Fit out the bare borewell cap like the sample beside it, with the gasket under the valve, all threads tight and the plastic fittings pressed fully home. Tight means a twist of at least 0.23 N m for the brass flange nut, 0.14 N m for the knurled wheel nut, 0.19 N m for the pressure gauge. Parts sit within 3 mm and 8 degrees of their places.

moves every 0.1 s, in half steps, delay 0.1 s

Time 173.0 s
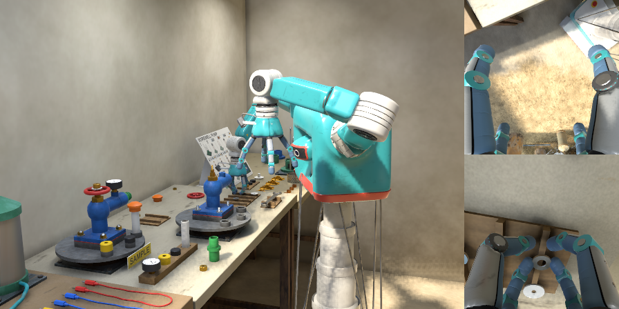C511 R505644795502600500582498557030t500480622i518500621m500523623r477500623e546539821 L523568576501600500493500600126t500573623i573500623m500427623r427500623e580533537

R500484500
R502474500
R502470500
R500480502
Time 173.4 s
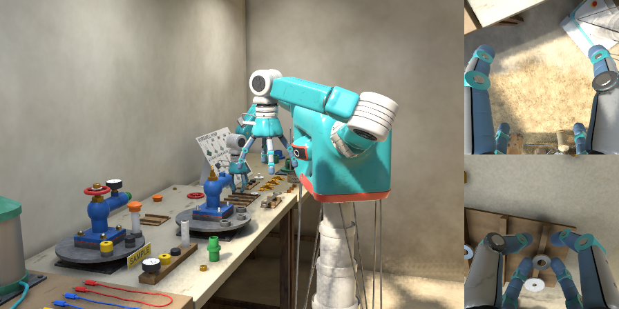C511 R505641795502600500582498557034t500477623i523500623m500524624r476500623e548538822 L523568576501600500493500600126t500573623i573500623m500427623r427500623e580533537

R500492500
Rm500498500
hold
R499494496m500498499
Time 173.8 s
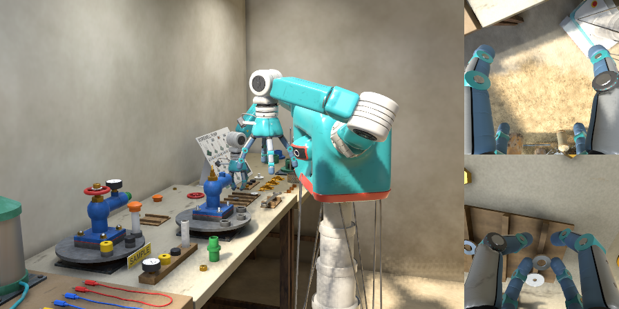C511 R505639795502600500582498557034t500477623i523500623m500524624r476500623e550537822 L523568576501600500493500600126t500573623i573500623m500427623r427500623e580533537

R491484480500502498500
R481472455498504499500m500498499r502500499
R466468424497506495500
R457466402496508493500
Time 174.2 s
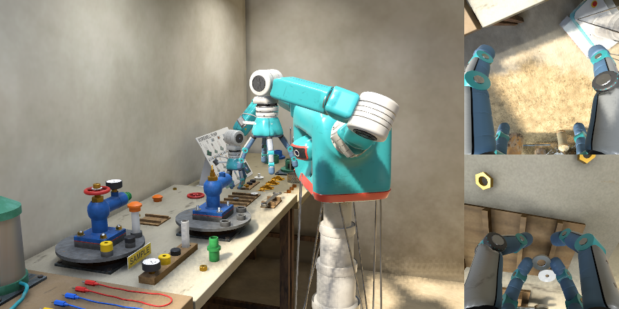C511 R502636789503600499583498556033t500477623i523500623m500523623r476500623e547536821 L523568576501600500493500600126t500573623i573500623m500427623r427500623e580533537

R450468393496510491500
R450472391495512489500e412496444
R451474388495514487500e411496434
R451472388495514487500
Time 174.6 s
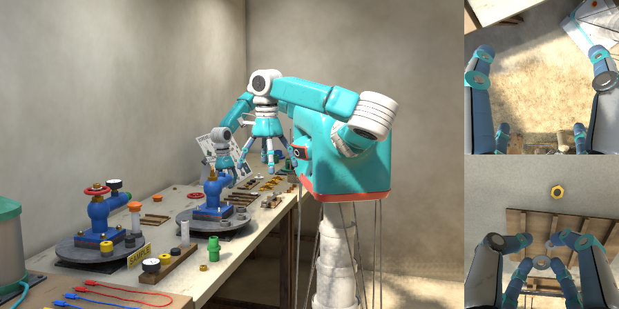C511 R491630765510599495587493549033t500477623i523500623m500524623r476500623e531536812 L523568576500600500493500600126t500573623i573500623m500427623r427500623e580533537

R452474390494514485500m500498499
R450472391494514485500
R450474391495514487500
R452472390495512487500
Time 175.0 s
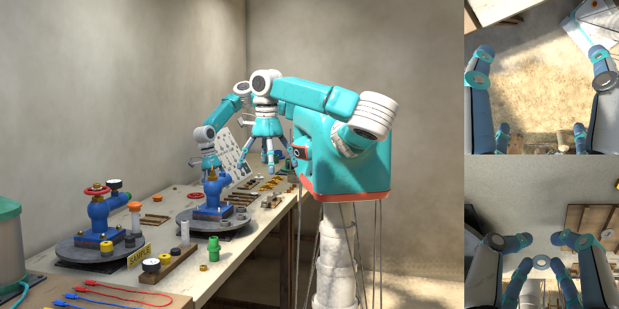C511 R480624741521597490590485540033t500477623i523500623m500523623r476500623e514537796 L523568576501600500493500600126t500573623i573500623m500427623r427500623e580533537

R454474390495512487500
R454478390495512489500r502500500
R460488388498510492500
R471498392499506494500e468522397
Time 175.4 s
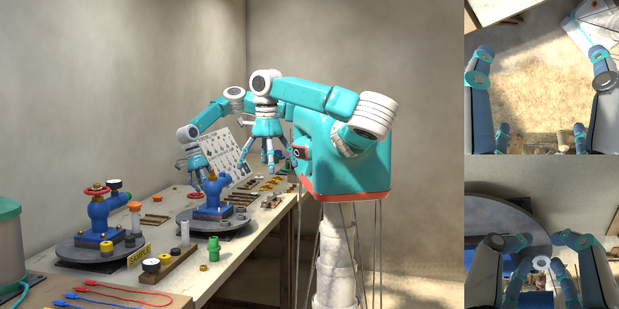C511 R470620717528595485592478532033t500477623i523500623m500523623r476500623e503542777 L523568576500600500493500600126t500573623i573500623m500427623r427500623e580533537

R489512416499504496500m500498500
R505522447
R509518477r503500499
hold
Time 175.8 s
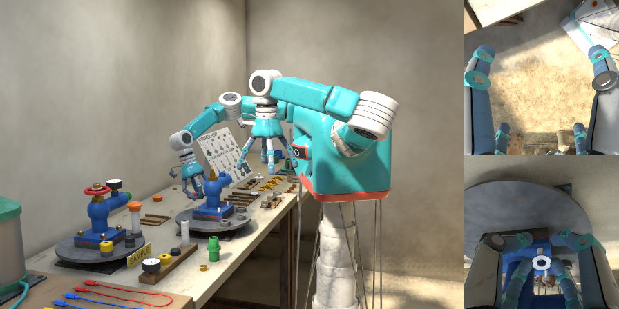C511 R469623701531594484592475530033t500477623i523500623m500524623r476500624e498546760 L523568576501600500493500600126t500573623i573500623m500427623r427500623e580532537

hold
hold
Rm500497499
R504498499
R507500496r502500499
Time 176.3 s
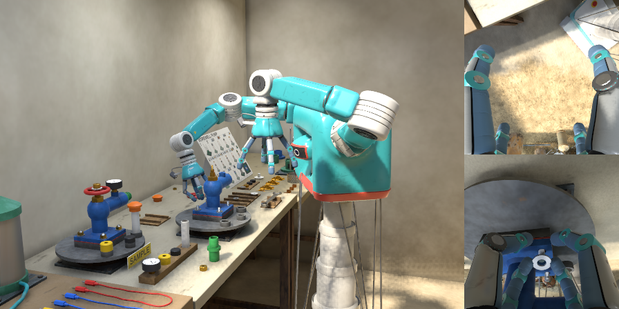C511 R469623701530594484592475530033t500477623i523500623m500524623r477500623e498547759 L523568576501600500493500600126t500573623i573500623m500427623r427500623e580532537

R509502496
R511502495
R511502495
R510504498
